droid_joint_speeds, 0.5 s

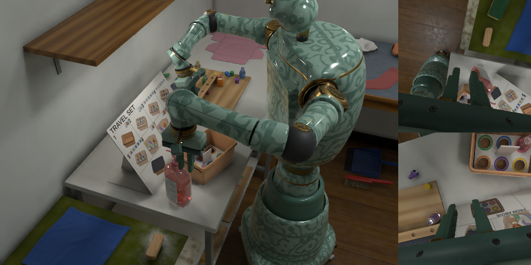R joints 93 48 -90 110 135 -103 125, 410 -176 971, -24 18 -95, 52 85 3, 28. L joints 125 55 -106 92 -115 120 -127, 497 342 1116, -1 0 -100, 86 -52 -1, 18. Torso joints 321. Base. Camera 559 1159 1898, -10 -77 -63, -99 14 -2

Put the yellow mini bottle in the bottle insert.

[-0.11, 0.64, 0.03, 0.16, -0.15, -0.05, -0.46, 0.75, 0.00, 0.00, 0.00, 0.00, 0.00, 0.00, 0.00, 0.83, 0.000, 0.000, 0.000, 0.000]
